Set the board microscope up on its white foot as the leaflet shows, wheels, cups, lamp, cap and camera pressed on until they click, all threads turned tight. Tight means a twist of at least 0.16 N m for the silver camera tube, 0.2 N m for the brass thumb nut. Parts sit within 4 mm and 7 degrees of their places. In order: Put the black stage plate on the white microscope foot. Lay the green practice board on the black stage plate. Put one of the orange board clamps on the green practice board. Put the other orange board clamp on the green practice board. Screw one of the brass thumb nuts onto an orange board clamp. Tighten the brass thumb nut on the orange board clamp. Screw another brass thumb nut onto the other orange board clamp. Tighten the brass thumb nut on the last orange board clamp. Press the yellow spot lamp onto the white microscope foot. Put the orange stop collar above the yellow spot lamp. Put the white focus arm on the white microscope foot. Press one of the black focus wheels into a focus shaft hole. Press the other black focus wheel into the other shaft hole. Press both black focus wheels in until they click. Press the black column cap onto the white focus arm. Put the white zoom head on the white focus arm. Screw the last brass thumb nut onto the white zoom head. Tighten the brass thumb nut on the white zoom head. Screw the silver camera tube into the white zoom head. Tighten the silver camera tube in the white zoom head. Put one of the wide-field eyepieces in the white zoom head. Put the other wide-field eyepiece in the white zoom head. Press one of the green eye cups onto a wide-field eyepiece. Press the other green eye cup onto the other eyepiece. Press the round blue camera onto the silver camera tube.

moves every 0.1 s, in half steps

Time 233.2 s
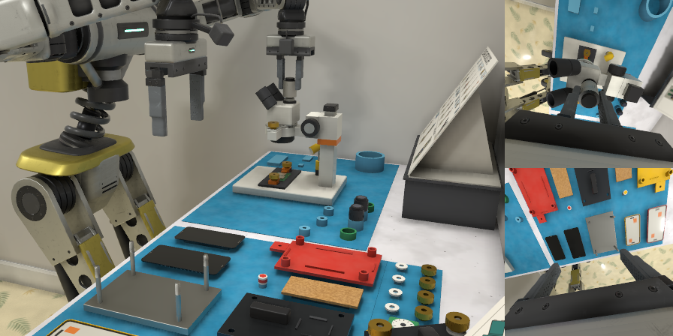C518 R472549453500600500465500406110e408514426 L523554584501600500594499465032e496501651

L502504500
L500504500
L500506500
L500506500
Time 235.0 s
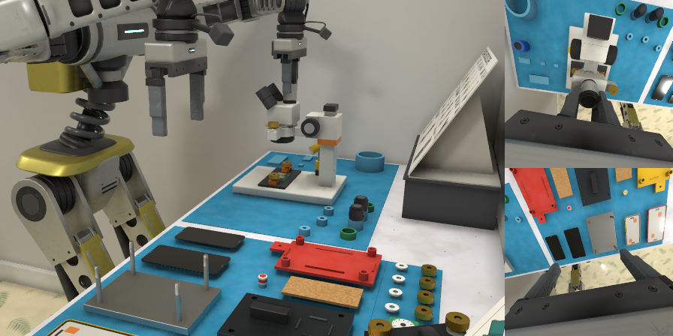C518 R472549453500600500465500406110e408514426 L524556584501600499449500414032e497504652

L500500502502620500500
L500500500502620500500
L500500502502620500500
L500500502502620500500e500500500
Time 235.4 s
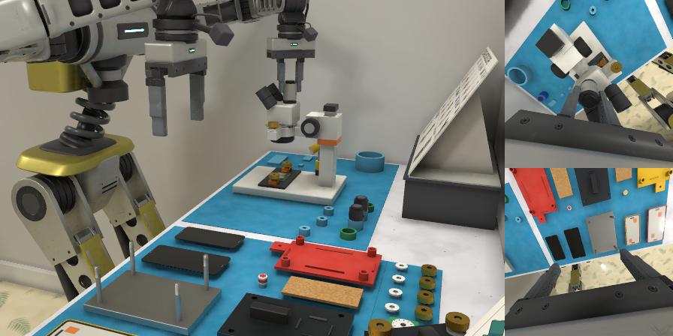C518 R472549453500600500465500406110e408514426 L524556584501600499401501484032e497505652

L500500502502620500500
L500500500502620500500
L500500500502620500500
L500500500502620500500e500500502
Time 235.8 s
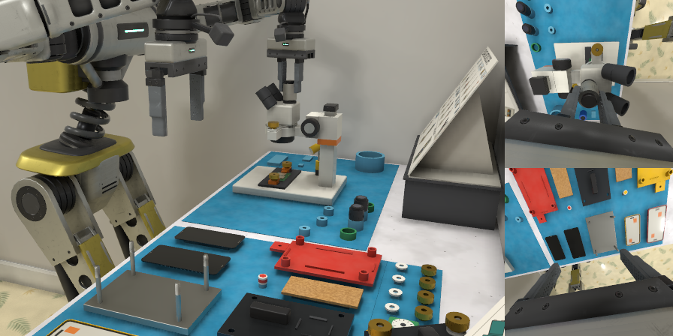C518 R472549453500600500465500406110e408514426 L524556584501600499424502565032e497506651

L500500500502618500500
L500500500502618500500
L500500500502620500500
L500500500502620500500e500500502
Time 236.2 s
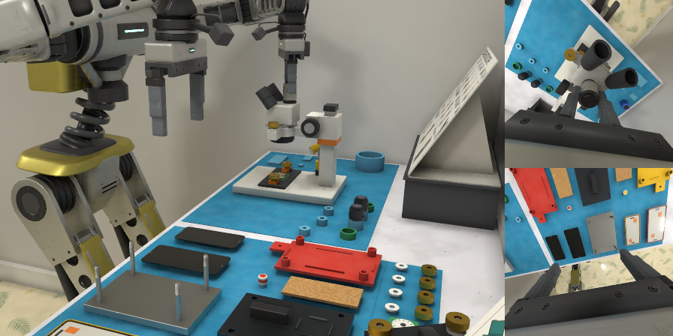C518 R472549453500600500465500406110e408514426 L524556584502600499490501600032e497507651

L500500500502620500500
L500500500502620500500
L500500500502612500500
L500500500502572500500
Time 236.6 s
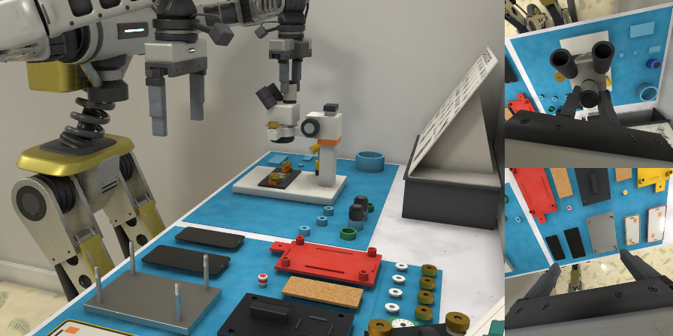C518 R472549453500600500465500406110e408514426 L524556584502600499573499568032e498508651

hold
hold
hold
L500500500500500500511
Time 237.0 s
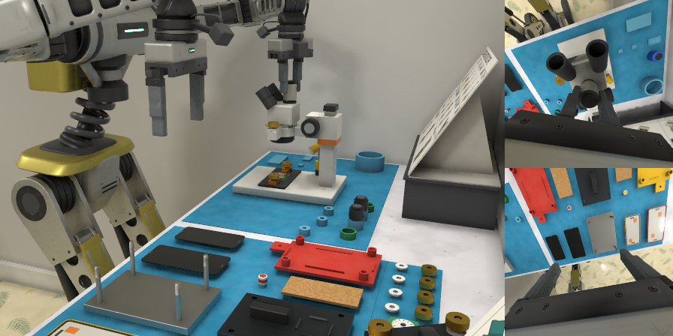C518 R472549453500600500465500406110e408514426 L524556584502600499577499564033e498508651

hold
hold
hold
L500500500500476502500e498492502
L500500502500430502500
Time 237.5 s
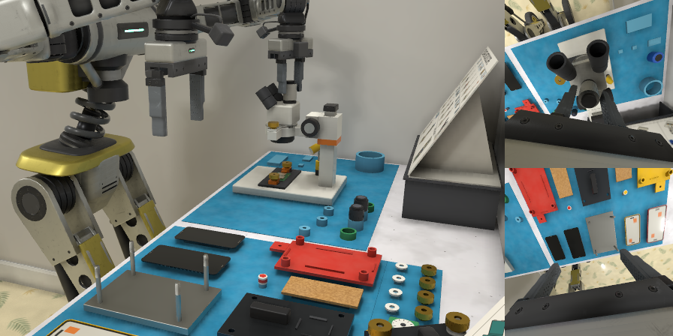C518 R472549453500600500465500406110e408514426 L524556584501600499573500569043e498507651

L502500500498396500500
L500500500498386500500
L500500500500384500500e500496500
L500500500500384502500
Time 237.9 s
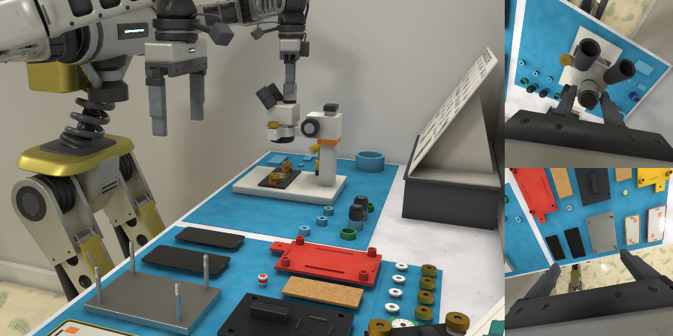C518 R472549453500600500465500406110e408514426 L524556584501600499502501600043e497507651

L500500500498384500500e498492500
L500500502498384500500
L500500502498384500500
L500500500500384502500e500494500
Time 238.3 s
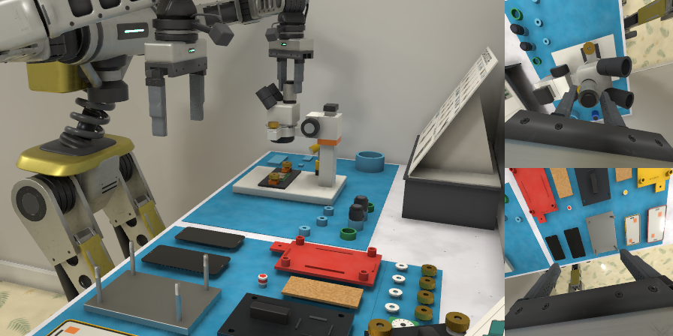C518 R472549453500600500465500406110e408514426 L524556584502600499426502568043e497506652

L500500500500384502500
L500500500498384502500
L498502500498386500500e498494500
L498500500500386500500
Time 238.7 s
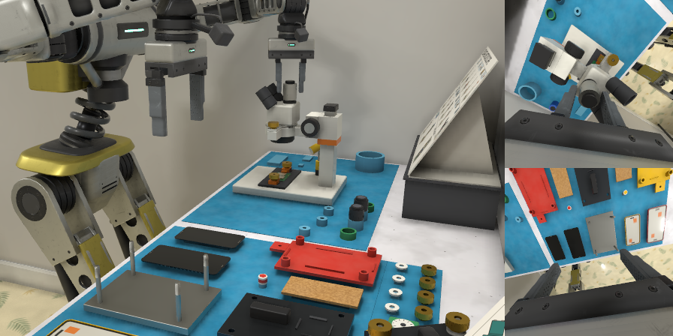C518 R472549453500600500465500406110e408514426 L524556584501600499400501490043e497505652

L500498500500384502500
L500500500498384502500
L500502500498384500500e498494500
L500500498498384500500
